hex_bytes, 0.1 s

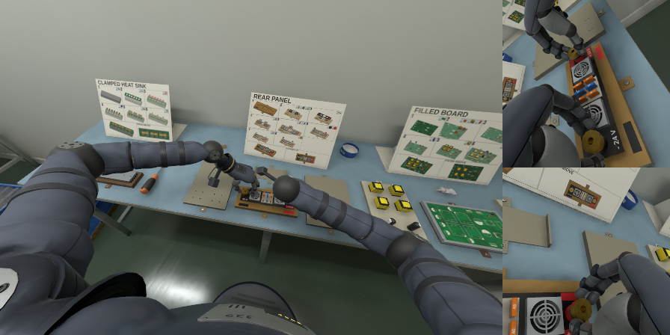R 155 567 336, 0 100 0, 69 0 73, 23, tips 15 27 124, 24 64 125, 6 66 125, -10 42 56, -22 42 51. L -22 567 370, -1 100 0, -100 -1 3, 30, tips 16 -24 124, 23 -68 125, 5 -69 125, -9 -40 59, -22 -40 53. Base. Camera 1427, 0 76 66, 100 0 0

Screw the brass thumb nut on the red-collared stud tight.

7FB80280080081468CB338008008008008008008008008008008008008008008007FA8068067F87F365EAF6800800800800800800800800800800800800800800800800800800
